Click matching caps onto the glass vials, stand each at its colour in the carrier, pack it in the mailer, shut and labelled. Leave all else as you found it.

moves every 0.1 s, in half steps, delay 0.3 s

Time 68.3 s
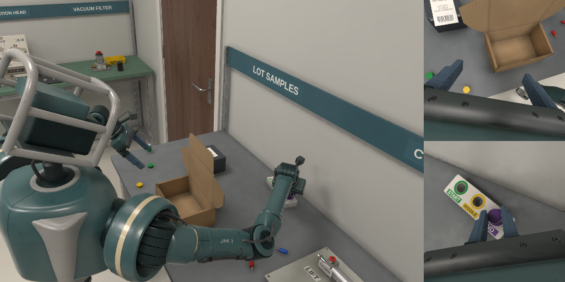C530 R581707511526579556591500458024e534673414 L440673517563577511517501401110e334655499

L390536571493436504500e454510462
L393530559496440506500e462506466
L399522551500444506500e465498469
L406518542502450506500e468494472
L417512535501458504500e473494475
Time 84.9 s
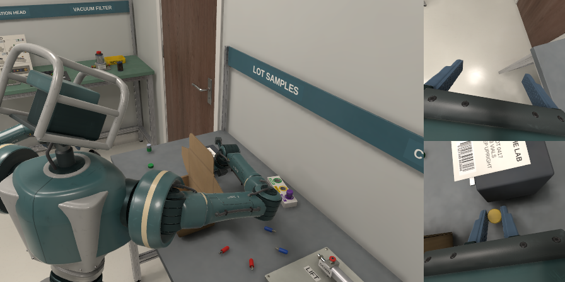C530 R505708542471580553587500549024e542661442 L353687554500581559600500500110e300655470

R515444495500508500500
R543434484502516499500
R573448472500524500500
R596466465499528503500
R603478461498530501500
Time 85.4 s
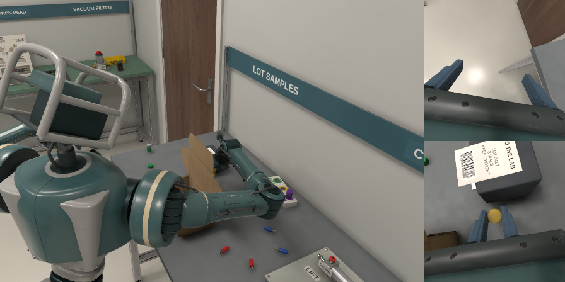C530 R509700540474580554590499544024e545658439 L353687554500581559600500500110e300655471

R605486460500528500500
R605486460500528500500e522474443
R607488460498528501500
R607486460498528501500
R605488460500528500500
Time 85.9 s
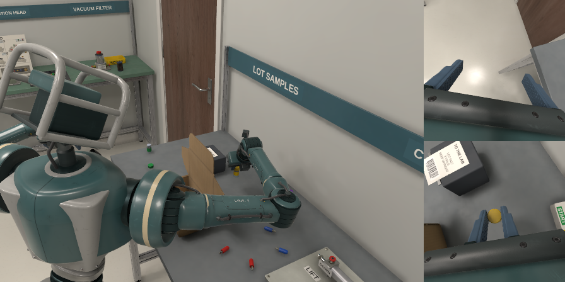C530 R536693530488580559598501519024e552652423 L353687554500581559600500500110e300655470

R607490460499530498500
R607492460497532499500
R601498461498530501500
R575512472500524500500
R546522481500518500500
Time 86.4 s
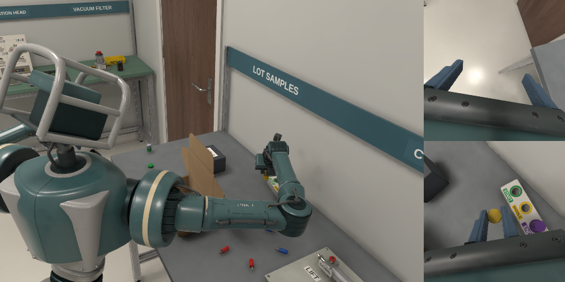C530 R564690519505580559600500492024e555647412 L353687554500581559600500500110e300655471

R522518491
R508508498
hold
hold
R503502522
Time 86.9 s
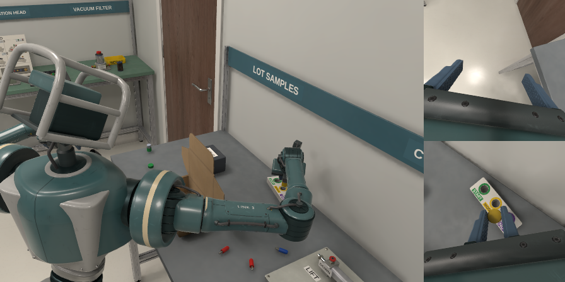C530 R576693514512581558598501478024e555647409 L353687554500581559600500500110e300655471

R507504542499500498500
R508510550
R508516544501500497500
R504524526
R503530510
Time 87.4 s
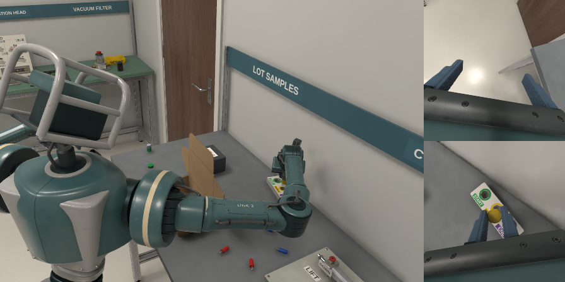C530 R577694521513581557598500479024e554649416 L353687554500581559600500500110e300655471

R501528502
R500524500
R499522498
R499524498
R500526500
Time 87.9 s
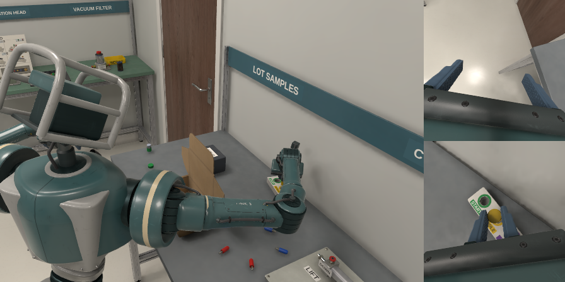C530 R578701525513580558598499479024e553652420 L353687554500581559600500500110e300655471

R500524500
R500516500
hold
hold
hold
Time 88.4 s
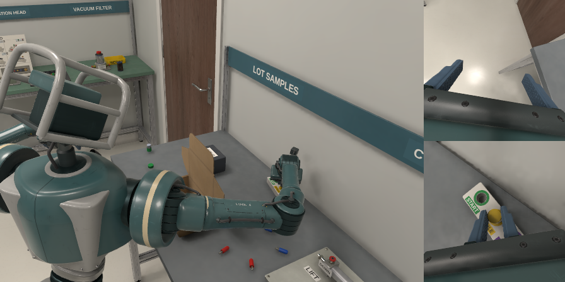C530 R578707524513580558598499479024e552654420 L353687554500581559600500500110e300655471

R487500492
R472498484
R464498480
R462498481
R465500482
R470500486
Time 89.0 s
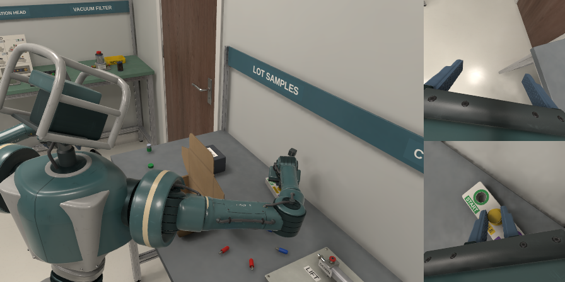C530 R574707522514580558598499479024e553653417 L353687554500581559600500500110e300655471

R485500492e502492493
R495500497e501492497
hold
hold
R500500500500500500516
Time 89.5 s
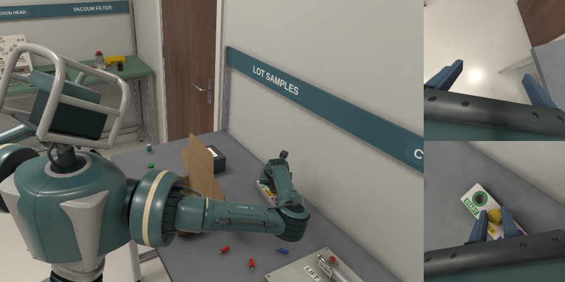C530 R567706519513580558598499479024e554651413 L353687554500581559600500500110e300655471

hold
hold
hold
R500496500500500500540 L503498501500500500460
R499478498 L515484501500504500460
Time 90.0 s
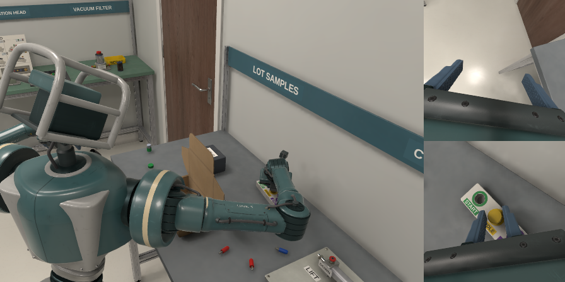C530 R567706519513580558598499479039e554651413 L353687554500581559600500500110e300655471

R495458497500498500500 L533472504500510500460
R480454498500488500500 L564480509502516499460
R465464496500478500500 L593498514502518499460
R448480496500470500500 L608516516502520499460
R435494493500466500500 L610522515502520499500
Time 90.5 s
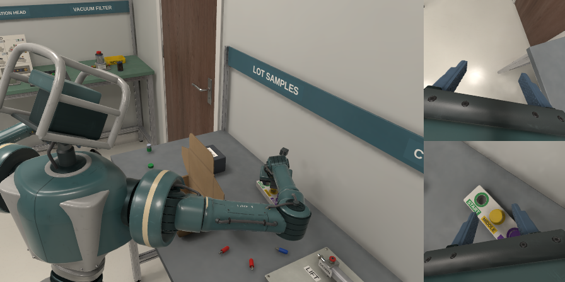C530 R566701518513580558598499480071e554649412 L358683555503581559600500495087e304658475

R424502493501464502500 L607526514502520499500
R422504491501464502500 L608528516502518499500
R422506491500464500500 L607528514502518499500
R424506491500464500500 L607528514502518499500
R425506490500464500500 L607528514504520499500
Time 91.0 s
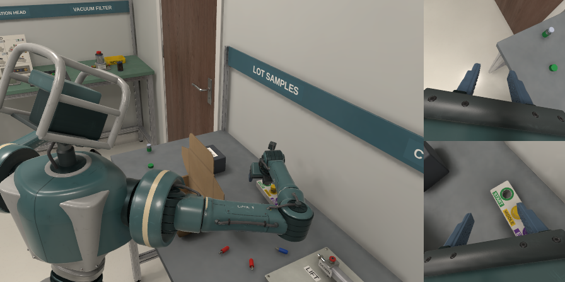C530 R550697517495580560600500509080e554648410 L386688559514580558597500477042e322670489

R427506490500464500500 L609528513502520499500
R430506491500464500500 L607526514502520499500
R436504491501466502500 L605528515502520499500
R451504492501472502500 L603534513504520499500
R467502494500480500500 L596538511504518499500
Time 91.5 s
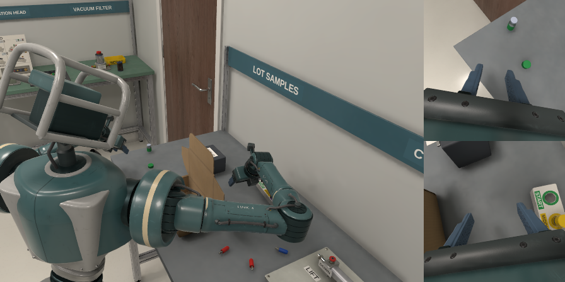C530 R530699515476580555591499541080e554650411 L415695563524579556592500461042e342676498

R482502495500490500500 L571540507502516499500
L542536506502510499500
R500500500 L518524503
L504508501499502498500
hold
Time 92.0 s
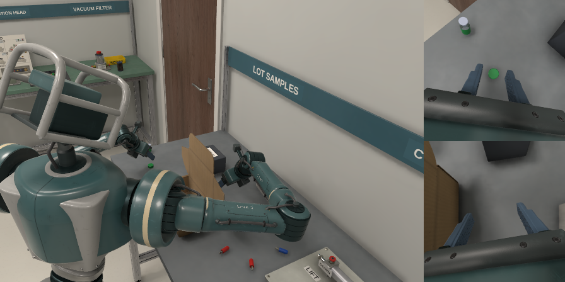C530 R520700513466580550582499557080e554651413 L439705566533578553584501446042e357679500

hold
hold
hold
hold
L497500499
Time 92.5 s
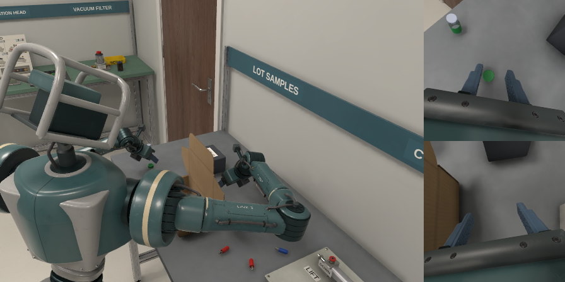C530 R521699513466580550582499557080e554651413 L440707566534578553584500445042e357679500

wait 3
L497516505
L492530509
L494534506
L495528504
L498526501
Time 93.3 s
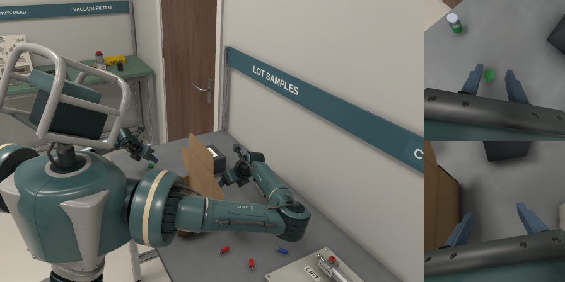C530 R521699513466580550582499557080e554651413 L439709566534578553584500445042e357680500

L500522500
hold
L500508500
hold
L500508500498500501460
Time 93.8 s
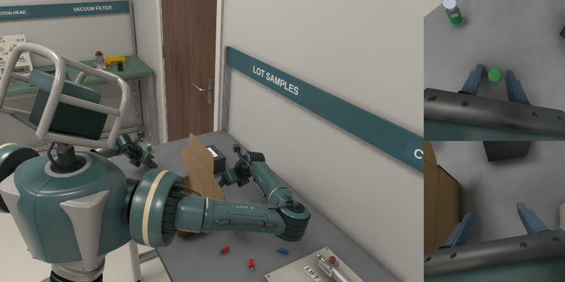C530 R521699513466580550582499557080e554651413 L438715567535578553584500445042e357682498

L500508500498500501460
L500508500500500500460
L502508499500500500467
L500508500
hold
hold
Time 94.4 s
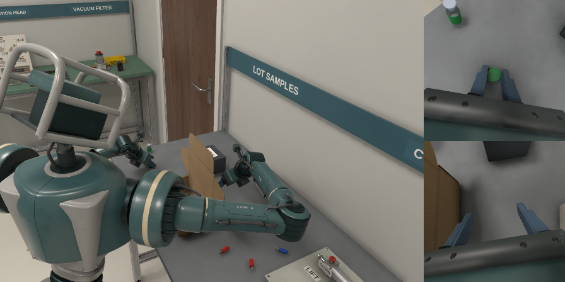C530 R521699513466580550582499557080e554651413 L438715567535577553584500445024e356682498

hold
L500486500
L499466503499498503500
L494444514500496500500
L490440528500494500500
L480450555500492500500
L471464574500490500500
L469474579500490500500
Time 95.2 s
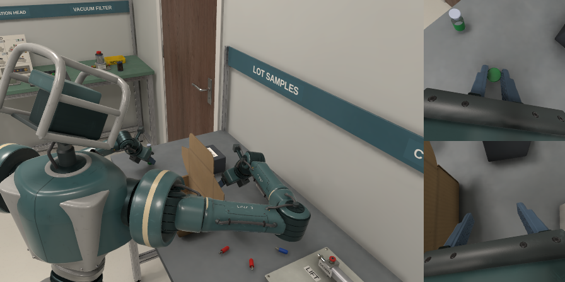C530 R521699513466580550582499557080e554651413 L438707569534578553585500447024e357678501

L472482570500490500500
L482500548500492500500
L490514526
L495514510
hold
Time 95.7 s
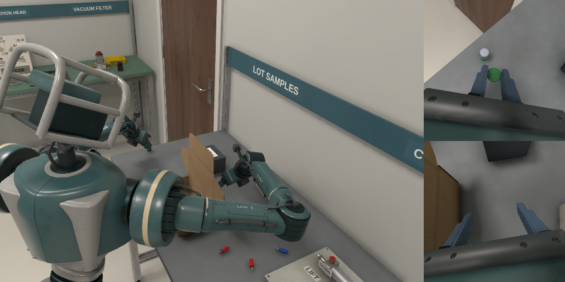C530 R521699513466580550582499557080e554651413 L431699587529578556589500455024e362670505

L500502500500498500500
hold
hold
L504500518
L508502537
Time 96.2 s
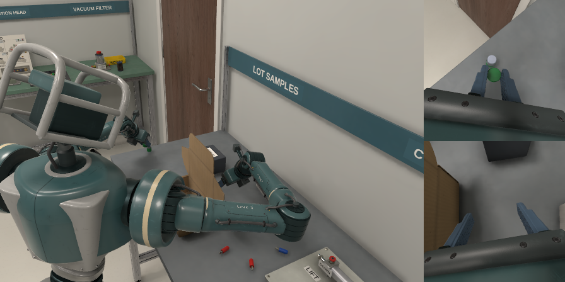C530 R521699513466580550582499557080e554651413 L430701589528578556590500456024e363670505

L511504541
L508508531503502501500
L504512518
L502518506500500500500
L501522502
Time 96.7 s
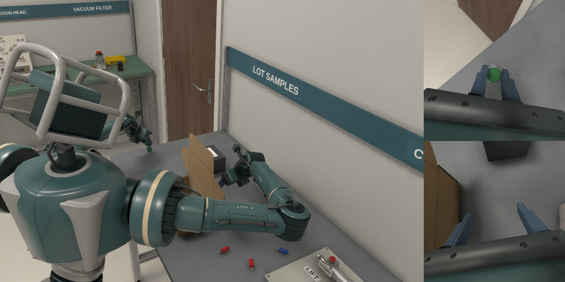C530 R521700513466580550582499557080e554651413 L432702596528578556590500456024e370667507

L498524501
L497526499499500503500
L495534497495498504500
L492546496491498505500
L492554494489498506500
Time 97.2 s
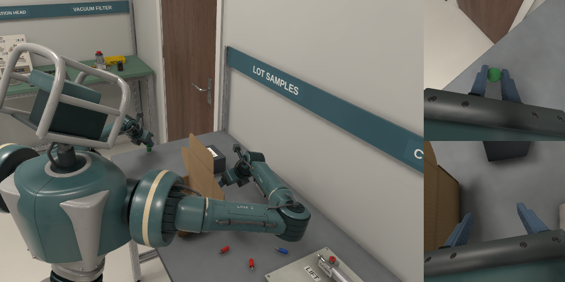C530 R521699513466580550582499557080e554651413 L432706598528577557589500455024e372667507

L492556494
hold
hold
L495532497495500504500
L497508499499500503500
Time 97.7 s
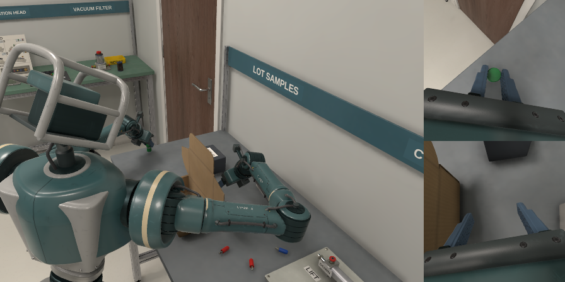C530 R521699513466580550582499557080e554651413 L432706598528577557590501456024e373667507

L499480498498502501500
L501452496500504500500
L506422479502510499500
L509416457500518500500
L512424438500524500500
L516434424497526499500
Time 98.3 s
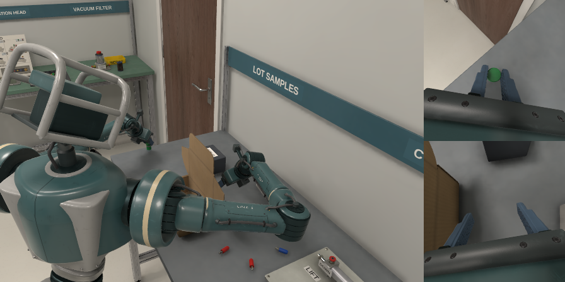C530 R521699513466580550582500557080e554651413 L432700597529577556589501454024e368665508

L516438417497528499500
L517438417498528501500
L516440417500528500500e476498497
L516442419500528500500
L511454436498524501500
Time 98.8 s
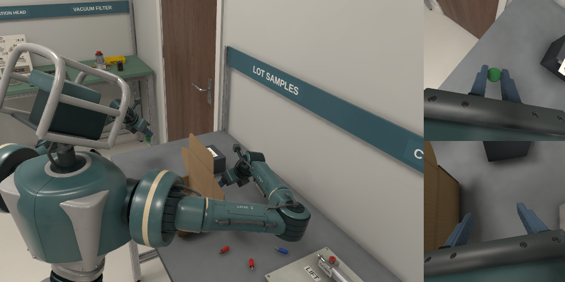C530 R521699513466580550582500557080e554651413 L435681578540577549576501435024e357664508

L509468455498518501500
L505484475497510499500
L501494491499504498500
L500500500
hold
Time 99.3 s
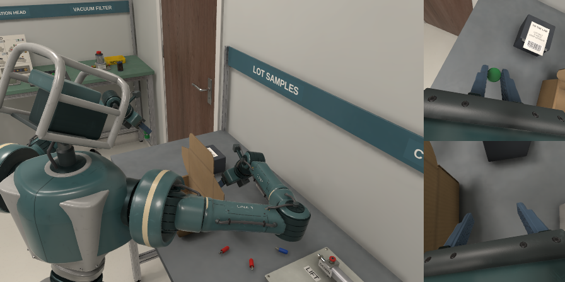C530 R521699513466580550582499557080e554651413 L438669562549578539561501421024e354662508

hold
hold
hold
L502502499
hold
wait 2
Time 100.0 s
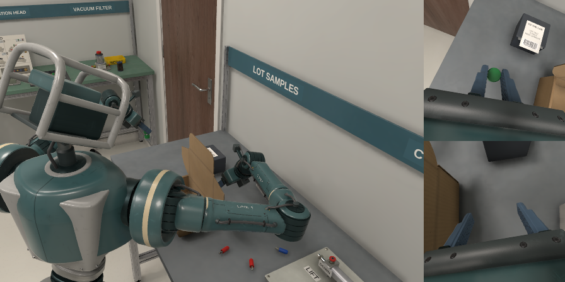C530 R521699513466580550582499557080e554651413 L439669561550578539561500421024e354662507

B501501496
B505504484
B512509466
B518513450
B522515440
B524516434
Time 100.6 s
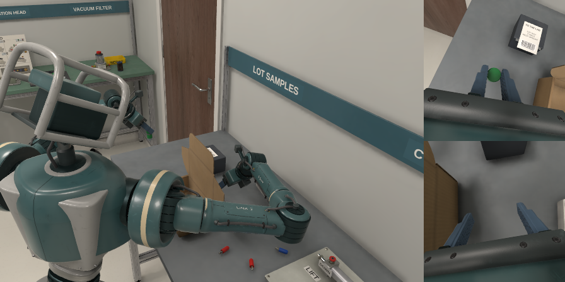C530 R524699511468580551585499553080e553651409 L445669562552577536557501418024e358662513

B524516434
B522515439
B518512450
B513509465
B506504483
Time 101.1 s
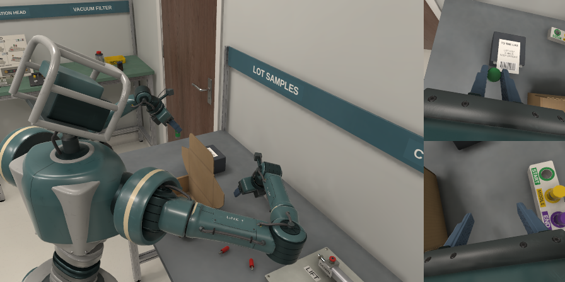C530 R541699498481580557595499532080e545651392 L476669567559578523537500407024e380662538

hold
B499500500
B500501498
B501501496
B502501496
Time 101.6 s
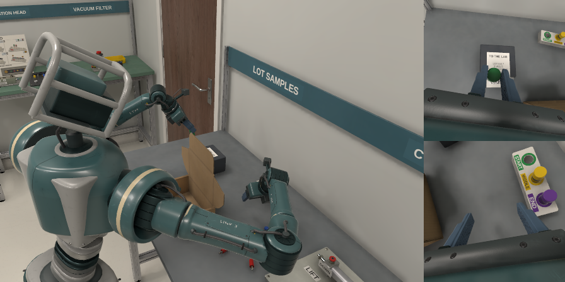C530 R546699494485580558597500526080e543651388 L485669566560578520530501405024e387662545

B502501495
B503502493
B503502492
B503502492
B503503491
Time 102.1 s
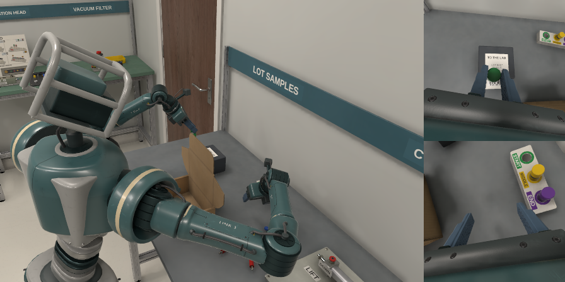C530 R547699492486580559597499524080e542651387 L487669566560578518529501404024e389662546

B504503490
B504503489
B504503488
B504503487
B505503486
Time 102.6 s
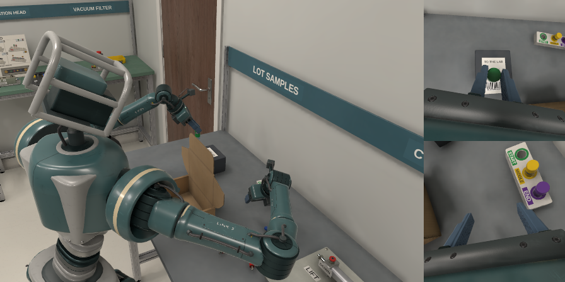C530 R549699490488580559598499521080e540651385 L492669566561578516525500403024e393662549

B505504486
B505504485
B505504485
B506504484
B506504484
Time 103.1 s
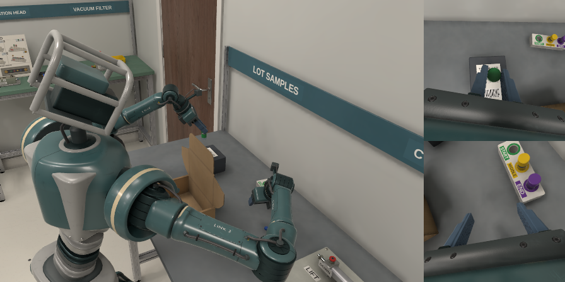C530 R552699486491580560599499516080e538651381 L499669565562578513520500402024e399662553

B506505483
B506505482
B506505482
B506504482
B506504482
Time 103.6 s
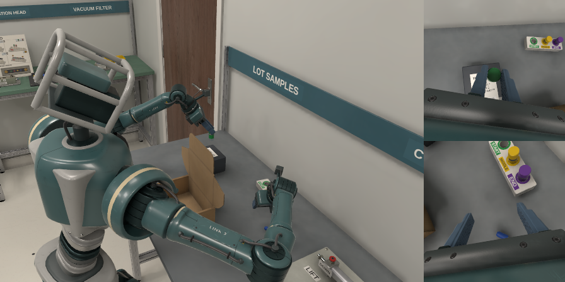C530 R555699481495580560600499510080e534651378 L507669563562578509514501401024e407662558

B507505482
B507505482
B507505482
B506505482
B506505481
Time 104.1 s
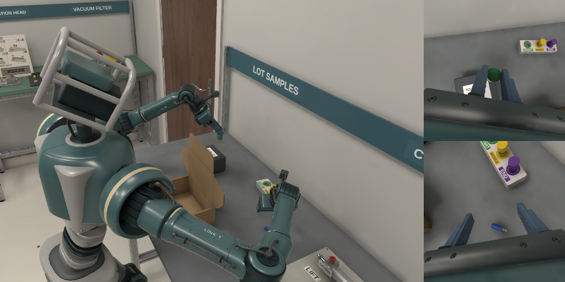C530 R558699476499580560600499503080e531651374 L516669561563578505507501400024e416662563

B506504482
B506504482
B506505483
B506505483
B506504483
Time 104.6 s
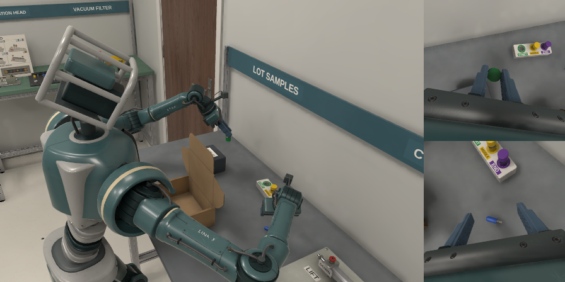C530 R561699470503580560600499496080e526651370 L524669558563578501501501400024e424662566

B506504483
B506504484
B505504485
B505504486
B505504486
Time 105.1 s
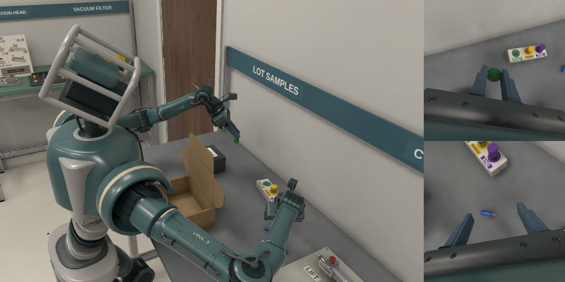C530 R563699465507580560599500490080e522651367 L532669555563578497494501400024e433662569

B505504487
B504503487
B504503488
B504503489
B504503490
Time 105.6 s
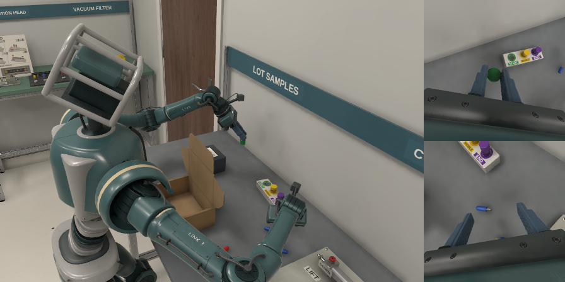C530 R564699461510580560599499485080e519651365 L538669552563578494489500401024e440662571

B503502491
B503502492
B502502493
B502501494
B502501495
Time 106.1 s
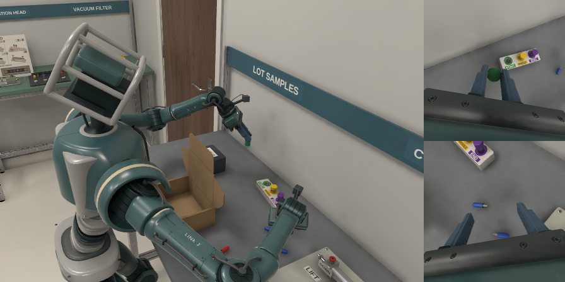C530 R565699457512580559598499481080e517651364 L543669549563578491486501401024e445662573

B501501496
B501501497
hold
hold
B502501495
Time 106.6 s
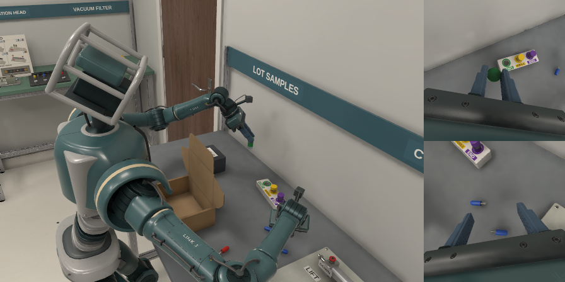C530 R566699456513580559598499479080e515651363 L545669548562578490484500401024e448662573

B504503489
B504503488
hold
hold
hold
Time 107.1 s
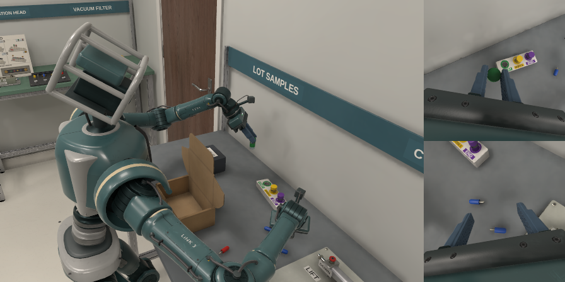C530 R567700454514580559597500477080e514651362 L548669547562578489482500402024e451662574

hold
hold
L504512494500508500500
L510526486500516500500
L517542480500524500500
L519552475500528500500
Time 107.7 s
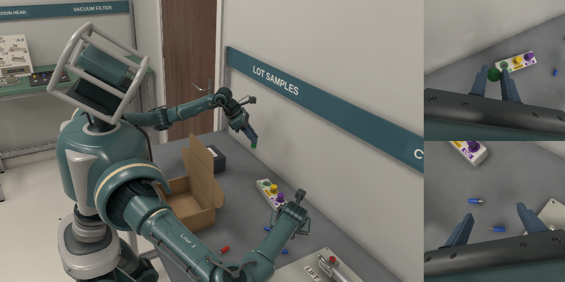C530 R567699454514580559597499477080e514651362 L548669546562577488481501402024e451663574

L522560470500532500500
L522566470500532500500
L522568470500532500500
L519568475500528500500
L513558481500522500500
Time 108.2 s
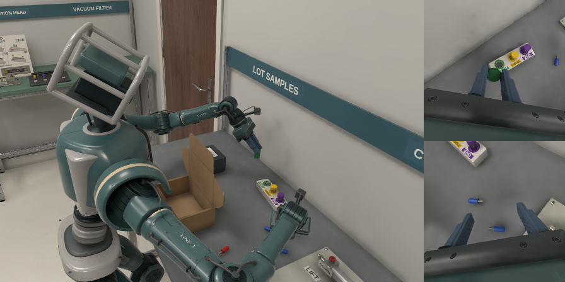C530 R567699454514580559597499477080e514651362 L553682540557578474457501410024e454667569

L506544492500514500500
L501524497
hold
L500498500500500500500
hold
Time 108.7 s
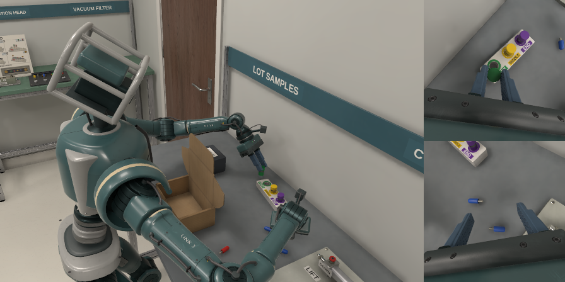C530 R567699454514580559597499477080e514651362 L556697535550578463440500420024e456671565

hold
L500500500
L501500497
L515502487
L528502476
L529504474
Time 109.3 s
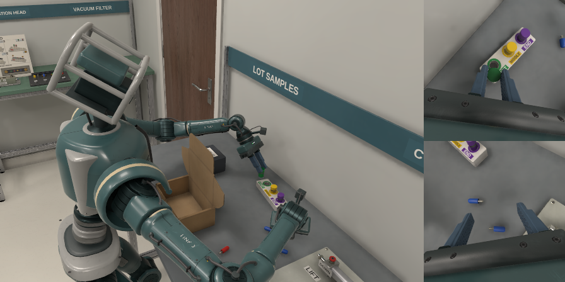C530 R567699454514580559597499477080e514651362 L556697535550578462440500420024e456671565

L521506479
L512512490
L503518497
L500522500497500499500
L500522500
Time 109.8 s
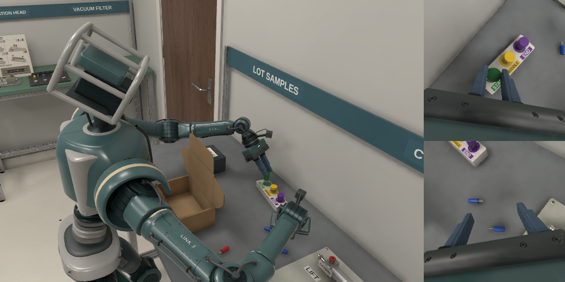C530 R567699454514580559597499477080e514651362 L562698530550578462440500420024e461670560

L500524500500500500500
L499524498
L500516500
hold
hold
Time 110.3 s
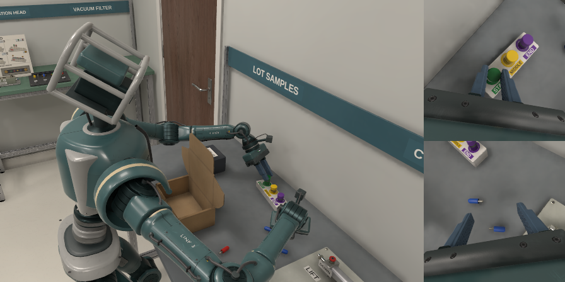C530 R567699454514580559597499477080e514651362 L562704530550577462440500420024e461672559

L500500500500500500500
hold
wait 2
L500502500500500500516
hold
hold
